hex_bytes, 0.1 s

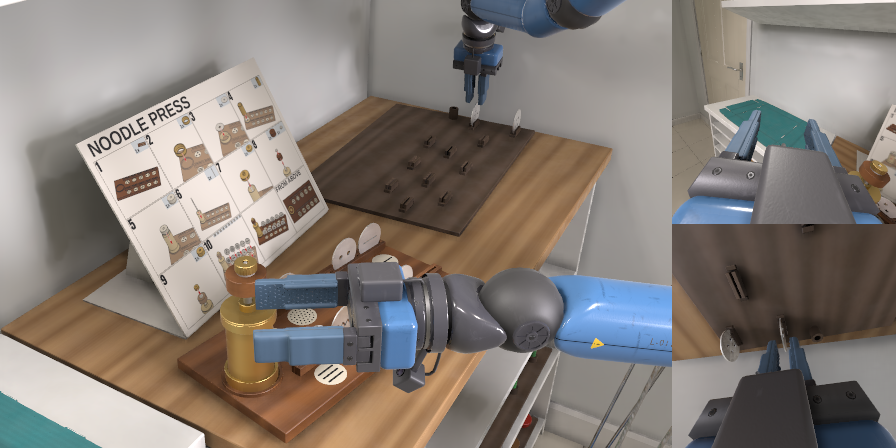R 319 588 1584, 9 98 18, -89 0 46, 18. L -53 401 525, -100 0 -7, -7 1 100, 63. Base. Camera 670, 1 50 86, 100 -1 0

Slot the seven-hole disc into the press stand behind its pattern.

80B804839800800800CF8800800800800800800532800800800
